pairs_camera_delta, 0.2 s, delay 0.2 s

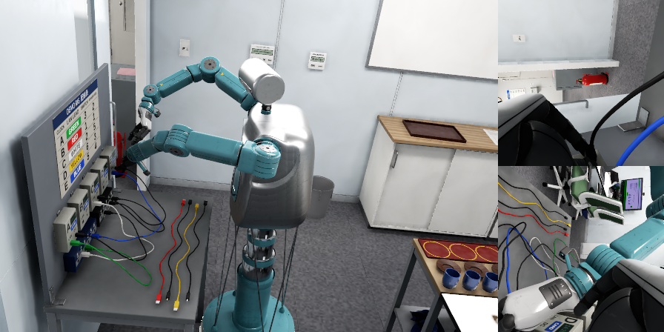R -488 -109 1873, -67 75 0, 50 45 -74, 14, tips 15 27 124, 15 67 125, 6 44 74. L -556 4 1929, -78 51 35, -10 46 -88, 0, tips 14 -36 124, 16 -56 126, 7 -45 63. Base. Camera 1138, 10 -88 -46

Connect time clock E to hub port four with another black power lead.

R: position x=-1 y=+0 z=+1 rotation rx=+0.0 ry=+0.0 rz=-0.1 thumb thumb_x=+0 thumb_y=+0 thumb_z=+0 index index_x=+0 index_y=+0 index_z=+0 middle middle_x=+0 middle_y=+0 middle_z=+0 | L: position x=-9 y=+1 z=+1 rotation rx=-0.2 ry=-0.3 rz=+0.2 grip=+1 thumb thumb_x=+4 thumb_y=-33 thumb_z=-16 index index_x=+7 index_y=+33 index_z=-18 middle middle_x=+0 middle_y=+0 middle_z=+0 | base forward=+0 left=+0 turn_left=+0.0
